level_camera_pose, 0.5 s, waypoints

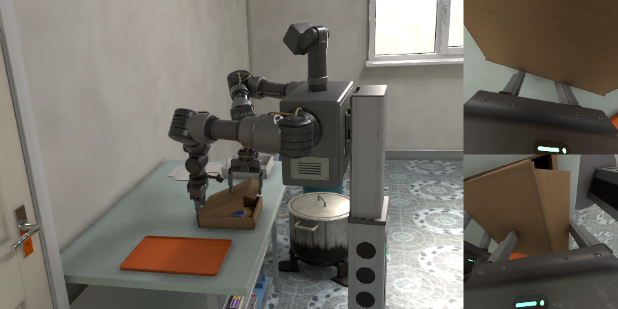R 6 689 1768, -10 98 -19, 98 5 -21, 102. L -173 765 1807, -2 98 21, -22 20 -95, 59. Base. Camera 804, -2 29 96, 100 7 0
R501672692490598481598505479102 L457691702498598521478520405059 B500500500

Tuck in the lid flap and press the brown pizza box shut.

R496679694487597482597509479100 L458691702499598521478520405059
